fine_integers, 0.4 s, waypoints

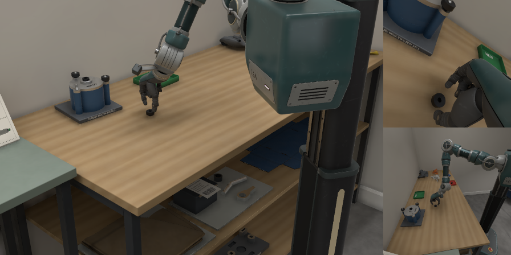R 252 -551 40, 0 -1 -100, 32 -95 1, 28, tips 15 17 124, 15 76 126, 6 44 74, -10 40 66, -21 39 60. Base. Camera 514 959 731, -23 -86 -45, -97 26 1
25174,-55083,3970,30885,5032,19,2772,1482,1708,12410,1526,7597,12551,620,4362,7404,-977,4035,6608,-2142,3924,5968,0,0,0

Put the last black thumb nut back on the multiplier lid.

25088,-55062,1155,30884,5022,18,2758,1509,1789,12412,1505,7674,12548,621,4402,7406,-983,4040,6536,-2078,3936,5919,-6,2,1
